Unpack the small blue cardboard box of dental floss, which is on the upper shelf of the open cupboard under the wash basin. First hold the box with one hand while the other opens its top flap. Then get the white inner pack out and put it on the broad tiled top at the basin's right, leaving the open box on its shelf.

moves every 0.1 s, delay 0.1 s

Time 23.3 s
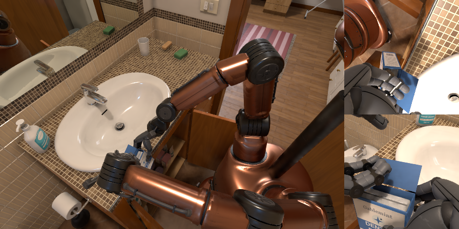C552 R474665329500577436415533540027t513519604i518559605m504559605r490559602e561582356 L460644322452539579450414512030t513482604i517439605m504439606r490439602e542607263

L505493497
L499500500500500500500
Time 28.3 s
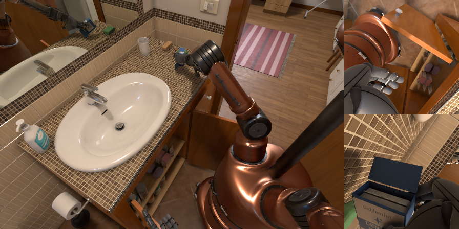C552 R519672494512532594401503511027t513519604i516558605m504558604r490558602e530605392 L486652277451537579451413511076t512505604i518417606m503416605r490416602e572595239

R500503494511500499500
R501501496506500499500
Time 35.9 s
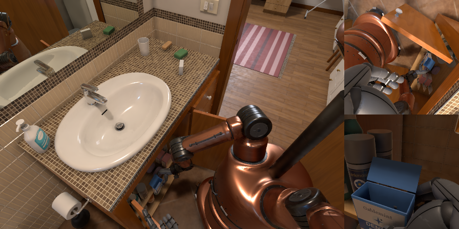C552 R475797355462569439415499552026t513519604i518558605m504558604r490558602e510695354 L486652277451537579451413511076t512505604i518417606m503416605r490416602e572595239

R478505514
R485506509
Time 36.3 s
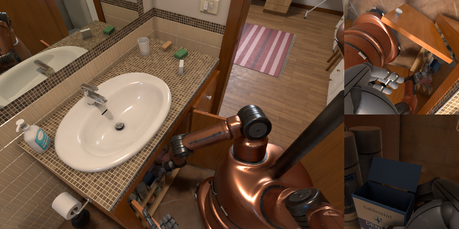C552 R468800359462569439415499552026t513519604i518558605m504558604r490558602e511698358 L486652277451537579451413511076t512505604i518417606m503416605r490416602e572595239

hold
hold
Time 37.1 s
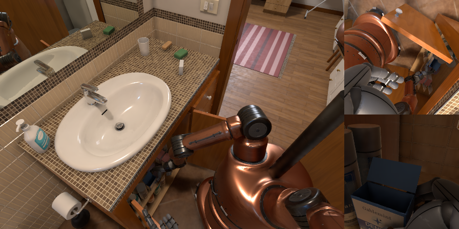C552 R468800359462570439415498552031t513517605i518560605m504560604r490559602e511698358 L486652277451537579451413511076t512505604i518417606m503416605r490416602e572595239

Rt500490500i500511500r500510500
Rt500493500i500507500m500506501
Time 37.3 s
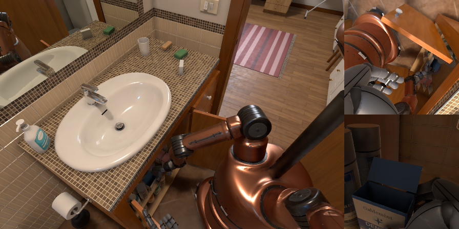C552 R468800359462570439415499552042t513512605i518566605m503566605r490565602e511698358 L486652277451537579451413511076t512505604i518417606m503416605r490416602e572595239

Rt500498500m500502501r500504500
hold
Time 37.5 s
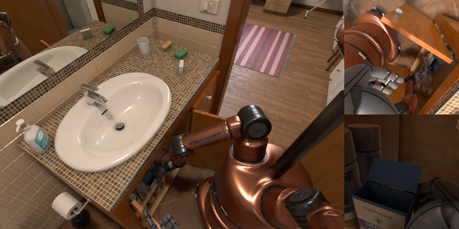C552 R468800359462570439415499552050t513508605i518570605m503570605r490570602e511698358 L486652277451537579451413511076t512505604i518417606m503416605r490416602e572595239

Rm500501500
R502498502501501501500t500499500i500501500r500501500
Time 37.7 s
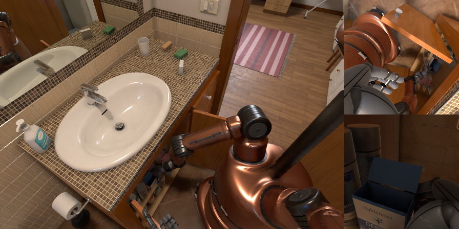C552 R468800359462570439415499552050t513508605i518570605m503570605r490571602e511698358 L486652277451537579451413511076t512505604i518417606m503416605r490416602e572595239

R504496505502502503500m500501500
R507494509502504504500t500498500i500502500m500502500r500502500
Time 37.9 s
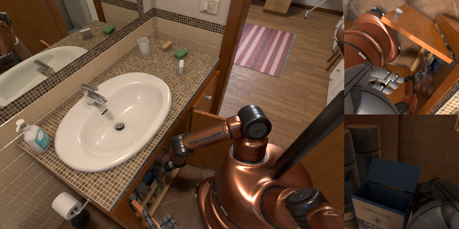C552 R469799360460570441415496553051t513507605i518571605m503571605r490571602e511698358 L486652277451537579451413511076t512505604i518417606m503416605r490416602e572595239

R511491514503505505500e500499498
R516488513504506505500t500497500i500503500m500504500r500503500
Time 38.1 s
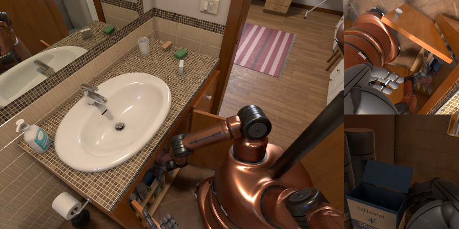C552 R471797363455570444418492556053t513506605i518572605m503572605r490573602e511698358 L486652277451537579451413511076t512505604i518417606m503416605r490416602e572595239

R523487507503505503500m500503500r500503500
R530485498502503501500t500495500i500505500m500505500r500505500
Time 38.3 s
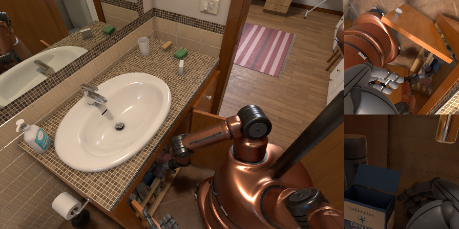C552 R475795365451570448420488559057t513505605i518574605m503574605r490574602e510696357 L486652277451537579451413511076t512505604i518417606m503416605r490416602e572595239

R537484486500501497500
R541483480499499495500t500494500i500506500m500505500r500505500
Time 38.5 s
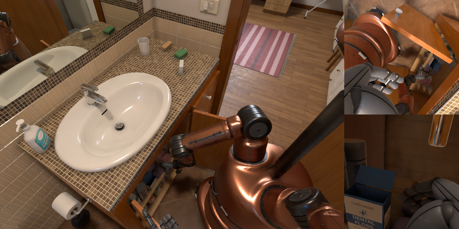C552 R483791362452571449421490560062t513502605i518577605m503577605r490578602e509694355 L486652277451537579451413511076t512505604i518417606m503416605r490416602e572595239

R542483478499498494500i500504500e497488482
R542484478499499494500t500495500i500505500m500505500r500505500e499491482
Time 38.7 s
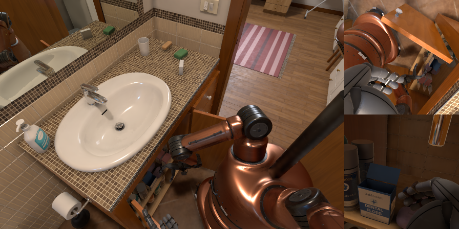C552 R493788357456573447420494559069t513499605i518580606m503580605r490580602e509691351 L486652277451537579451413511076t512505604i518417606m503416605r490416602e572595239

R542483478499499494500m500504500r500504500e500493484
R533487483499499495500t500498500
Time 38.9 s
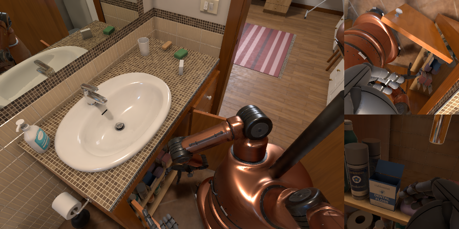C552 R502784352459574447419498559074t513496605i518583605m503583605r490583602e508689347 L486652277451537579451413511076t512505604i518417606m503416605r490416602e572595239

R515494492499499498500
hold
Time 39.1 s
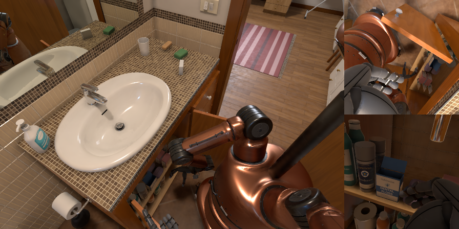C552 R506782350461575446419500559076t513495605i518584605m503583605r490584602e508689346 L486652277451537579451413511076t512505604i518417606m503416605r490416602e572595239

hold
hold
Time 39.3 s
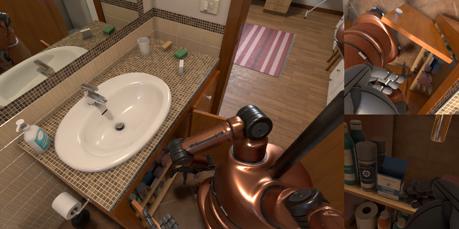C552 R506782350461574446419500558076t513495605i518584605m503584605r490584602e508689346 L486652277451537579451413511076t512505604i518417606m503416605r490416602e572595239

hold
hold
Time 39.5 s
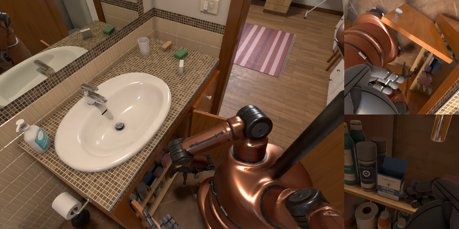C552 R506782350461574446419500558076t513495605i518584605m503584605r490584602e508689346 L486652277451537579451413511076t512505604i518417606m503416605r490416602e572595239

hold
hold
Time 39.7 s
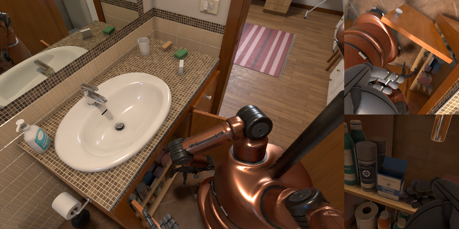C552 R506782350461574446419500558076t513495605i518584605m503584605r490584602e508689346 L486652277451537579451413511076t512505604i518417606m503416605r490416602e572595239

hold
hold
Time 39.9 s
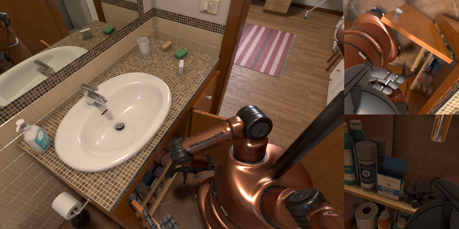C552 R506782350461574446419500558076t513495605i518584605m503584605r490584602e508689346 L486652277451537579451413511076t512505604i518417606m503416605r490416602e572595239

done
